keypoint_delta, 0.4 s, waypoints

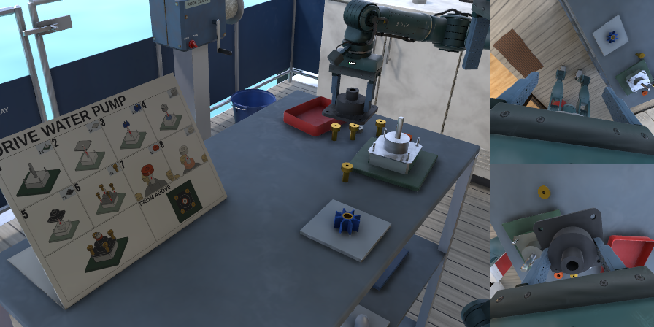R 259 492 1073, 1 100 0, -84 1 54, 72. L 334 243 614, 0 100 0, -9 0 100, 110. Base. Camera 1510, 0 53 85, 100 -1 0

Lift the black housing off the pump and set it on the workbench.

R453590513488502508505498497 L500500500 B500500500
